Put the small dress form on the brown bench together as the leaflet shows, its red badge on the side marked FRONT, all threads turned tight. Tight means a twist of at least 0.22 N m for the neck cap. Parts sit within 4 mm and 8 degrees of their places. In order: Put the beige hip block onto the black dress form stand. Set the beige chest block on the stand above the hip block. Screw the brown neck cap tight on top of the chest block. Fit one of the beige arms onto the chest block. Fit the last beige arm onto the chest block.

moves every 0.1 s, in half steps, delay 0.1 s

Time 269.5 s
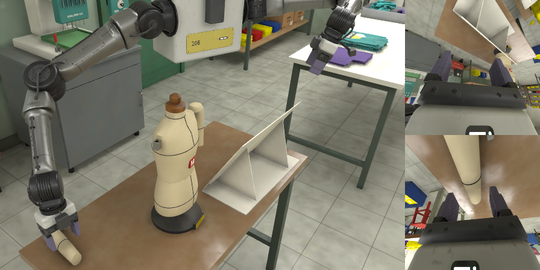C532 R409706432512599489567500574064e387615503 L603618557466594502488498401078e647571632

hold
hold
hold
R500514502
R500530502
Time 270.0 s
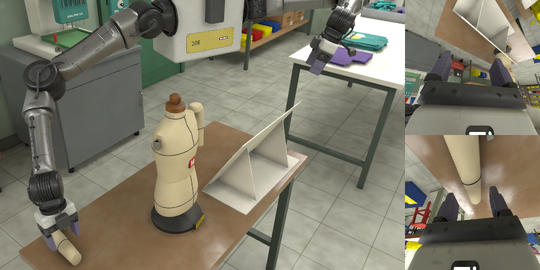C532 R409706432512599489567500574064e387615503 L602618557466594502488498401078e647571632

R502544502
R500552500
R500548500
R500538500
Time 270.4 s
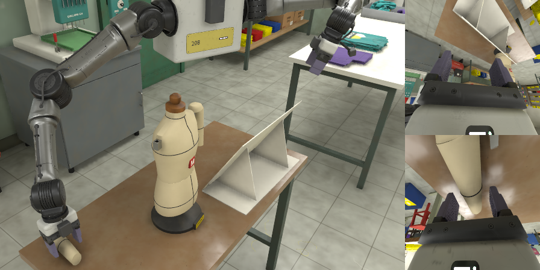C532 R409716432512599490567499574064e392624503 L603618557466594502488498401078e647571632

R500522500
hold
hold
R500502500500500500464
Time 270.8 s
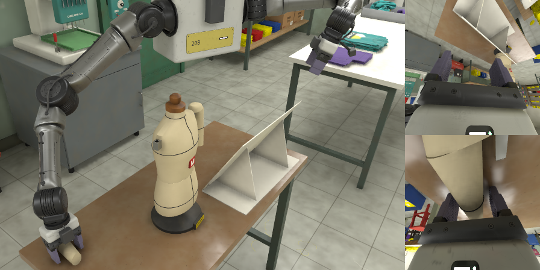C532 R409720433512599490567500574064e394626503 L602618557466594502488498401078e647571632

hold
hold
hold
hold
hold
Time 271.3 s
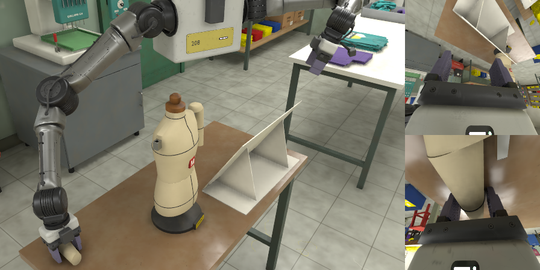C532 R409720432512599489567500574050e394627503 L602618557466594502488498401078e647571632

hold
hold
R500500502
R500488502
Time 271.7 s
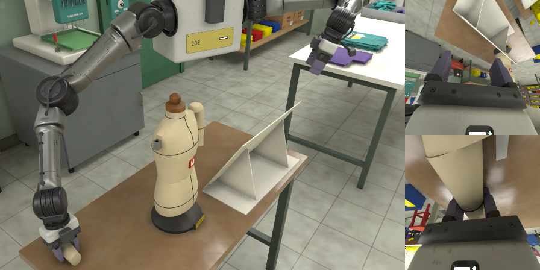C532 R409720432512599489567500574039e394626503 L602618557466594502488498401078e647571632

R500472502
R498450498
R498432498
R500414498
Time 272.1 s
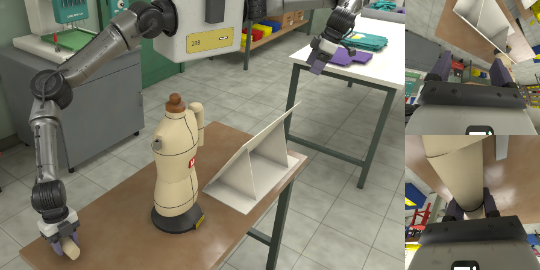C532 R409710433512599489567500574039e388618503 L603618557466594502488498401078e647571632

R500404500
R500398498
R500396498
R500396500
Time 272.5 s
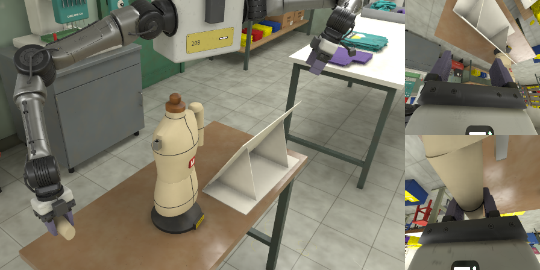C532 R408688433512599489567500574039e382595501 L603618557466594502488498401078e647571632

R502398500e515348463 Le500500502
R502398500e526358470
R500394498
R498396498
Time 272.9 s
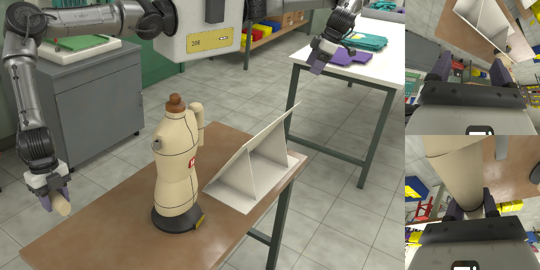C532 R409666432512599489567500574039e386565495 L603618557466594502488498401078e647571632

R498396500
R498396500
R498398500e510426527
R498400500e510432529
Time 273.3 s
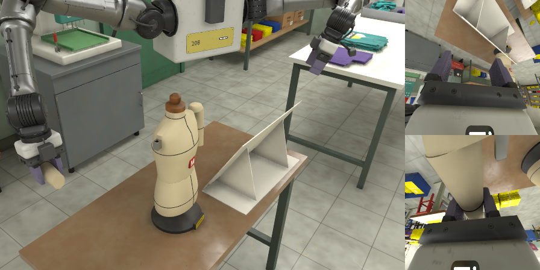C532 R409644433512599489567500574039e388547500 L603618557466594502488498401078e647571632

R500400498e508440529
R500414498e506452527
R500434500
R502464500
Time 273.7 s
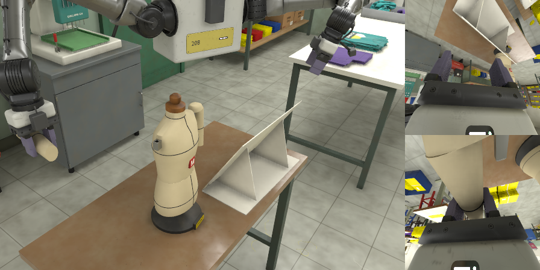C532 R408625432512599489567500574039e390536505 L603618557466594502488498401078e647571632

R502486500
hold
hold
hold
B500501503
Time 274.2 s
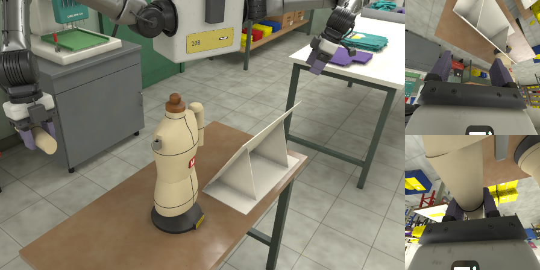C532 R409623432512599490567500574039e390535506 L603618557466594502488498401078e647571632

B500501511
B500500522
B500500534
B500500545
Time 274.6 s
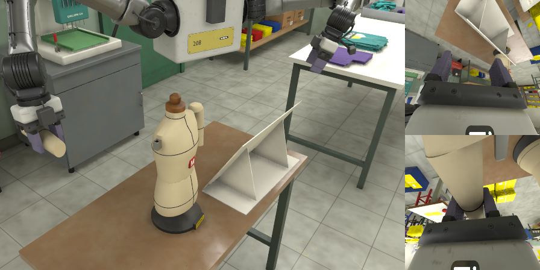C532 R419623427512599490563500578039e396535499 L605618563466594500494498400078e644571641

B500500555
B500500562
B500500568
B500500574
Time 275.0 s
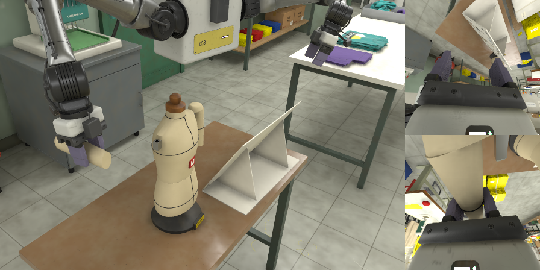C532 R451623415514599493547500588039e415535482 L609618583467594494512498401078e634571667

B500501577
B500501578
B500500577
B500500574
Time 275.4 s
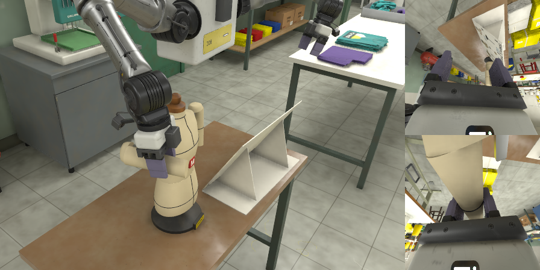C532 R490623410515599496528500596039e437535469 L610618606469594487532498405078e619571690

B500500569
B500500563
B500500554
B500500545
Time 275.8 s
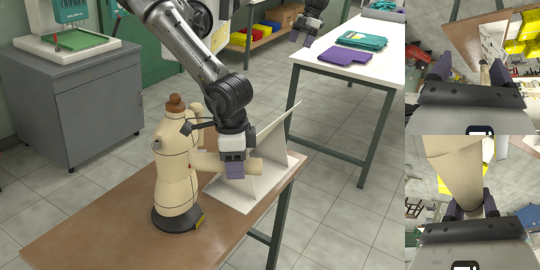C532 R531623412516599499506500600039e471535457 L605618630472594480553498415078e592571717

B500500535
B500500524
B500501512
hold
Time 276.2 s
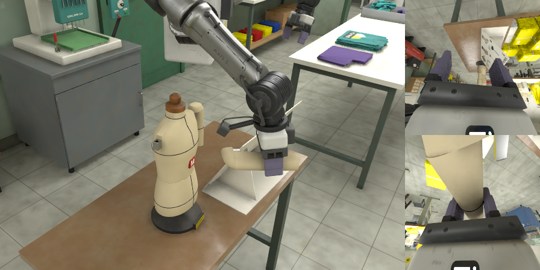C532 R545623415516599500499500600039e481535456 L602618638474594478559498419078e583571723

hold
hold
hold
hold
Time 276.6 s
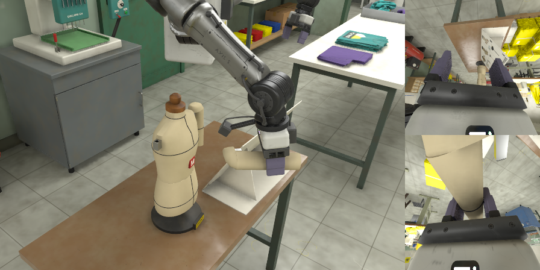C532 R545623415516599500499500600039e481535456 L602618638474594478559498419078e583571724

R486506503502504511500
R472512502502506521500
R460516502504508529500
R453518504506510533500
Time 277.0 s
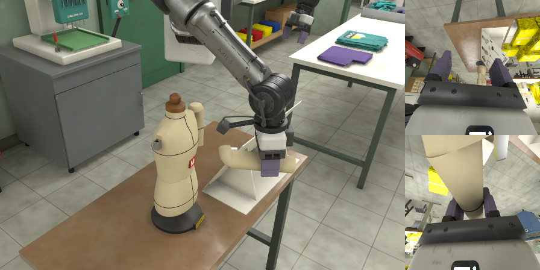C532 R541625415506600501502498600039e483534456 L602618638474594478559498419078e582571724

R449518506505510535500e538490502
R449518506505510535500e540492501
R448518508505510535500e540496498
R446518509505510535500e537502496
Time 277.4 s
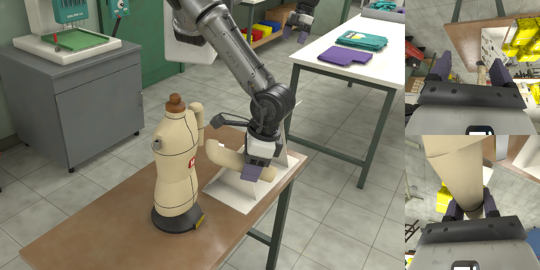C532 R529630417477597507511496599039e493532456 L602618638474594478559498419078e582571724

R444518510507510536500e536506498
R442518511507510536500e534510497
R442516511505510535500e532510495
R440516512505510535500e531512494
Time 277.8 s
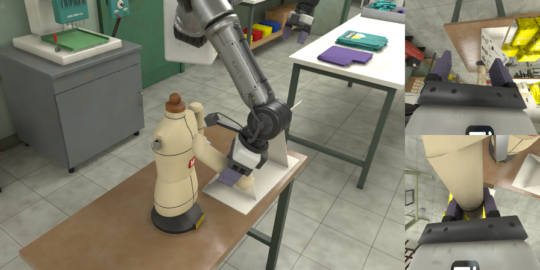C532 R516634419453587514520495598039e500534455 L602618638474594478559498419078e582571724

R438516516505510535500e529516493
R434516518505510535500e526520491
R431516518507510536500e524524490
R430516520507510536500e522528489
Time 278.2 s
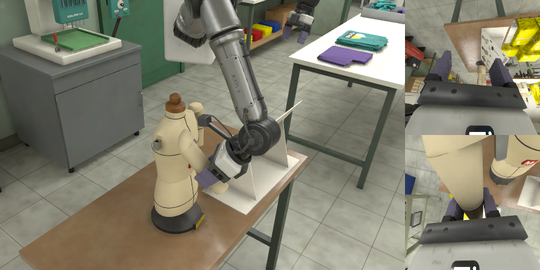C532 R502637423433571522529498596039e506538453 L602618638474594478559498419078e582571724

R429516522506510533500e520530489
R425516524506510533500e515532489
R423516527507510536500e512538486
R422516529507510536500e506542485
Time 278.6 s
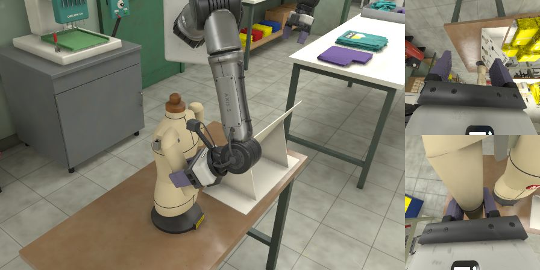C532 R488640427420553529535501594039e509543451 L602618638474594478559498419078e582571724

R422516529505510535500e503544485
R422516529506510533500e499548484
R425514531506508533500e494552484
R432514536506508533500e477550484
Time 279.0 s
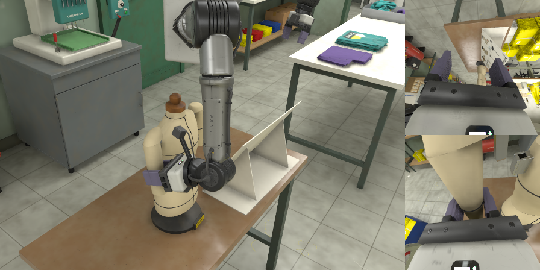C532 R471644434412529538541507591039e510553448 L602618638474594478559498419078e582571724

R463514540504506522500e469534488
R494514540502502508500e479512495
R512514535e494506498
R517512529
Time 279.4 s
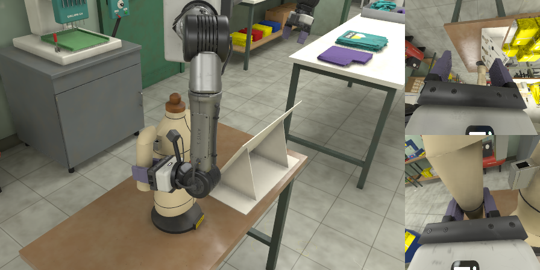C532 R465647443410516541542511590039e505561446 L602618638474594478559498419078e582571724

R510508517
R503502507
hold
hold
hold
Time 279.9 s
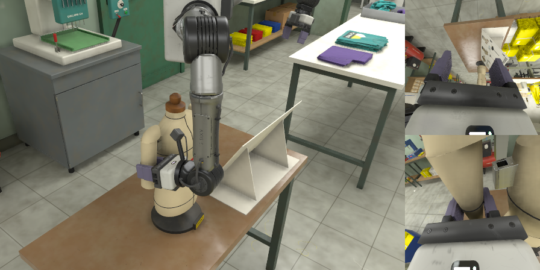C532 R466648446410516541543511590039e505561446 L602618638474594478559498419078e582571724

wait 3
R501500503500502500500
R501502503
R501504503502502501500
R501506503
